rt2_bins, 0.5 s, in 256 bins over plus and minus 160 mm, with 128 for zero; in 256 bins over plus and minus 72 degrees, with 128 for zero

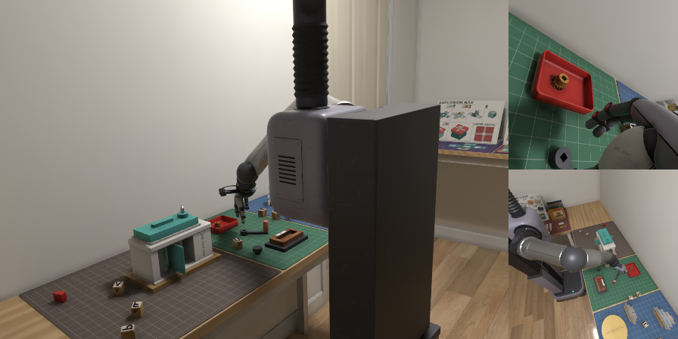R 553 -258 67, 0 0 -100, 84 -54 0, 49, tips 13 8 105, 20 70 105, 5 70 105, -8 34 55. Base. Camera -437 639 552, 69 -68 -23, -71 -70 -5

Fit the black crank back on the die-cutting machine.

0 128 126 121 128 128 128 100 128 128 128 128 128 128 128 128 128 128 128 128 128 128 128
